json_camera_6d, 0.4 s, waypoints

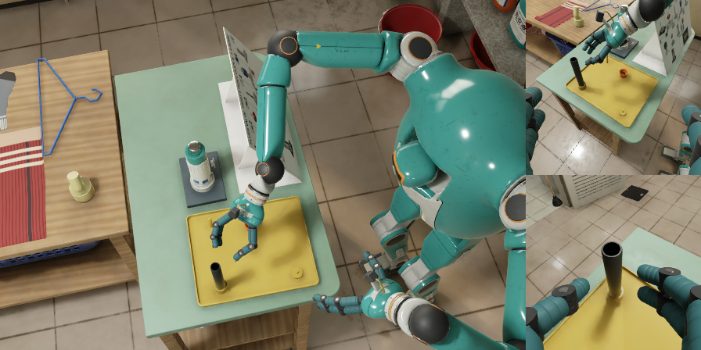R -88 187 1577, -45 85 26, -80 -51 31, 45, tips 0 -31 146, 12 30 147, -12 31 147. L 176 223 1324, -55 -22 81, 73 -60 34, 126, tips 0 75 145, 12 -74 147, -12 -74 147. Base. Camera 1660, -3 -48 -88
{"right": {"position": [-0.088, 0.187, 1.577], "rotation": [-0.397, 0.068, -0.915, -0.800, -0.515, 0.308], "gripper": 0.045, "thumb": [0.000, -0.031, 0.146], "index": [0.012, 0.030, 0.147], "middle": [-0.012, 0.031, 0.147]}, "left": {"position": [0.176, 0.223, 1.324], "rotation": [-0.410, -0.771, -0.487, 0.726, -0.599, 0.338], "gripper": 0.126, "thumb": [0.000, 0.075, 0.145], "index": [0.012, -0.074, 0.147], "middle": [-0.012, -0.074, 0.147]}, "base": [0.000, 0.000, 0.000]}

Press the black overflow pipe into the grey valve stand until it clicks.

{"right": {"position": [-0.089, 0.196, 1.578], "rotation": [-0.391, 0.057, -0.919, -0.799, -0.516, 0.308], "gripper": 0.044, "thumb": [0.000, -0.031, 0.146], "index": [0.012, 0.030, 0.147], "middle": [-0.012, 0.031, 0.147]}, "left": {"position": [0.177, 0.223, 1.324], "rotation": [-0.409, -0.771, -0.488, 0.726, -0.599, 0.338], "gripper": 0.126, "thumb": [0.000, 0.075, 0.145], "index": [0.012, -0.074, 0.147], "middle": [-0.012, -0.074, 0.147]}, "base": [0.000, 0.000, 0.000]}
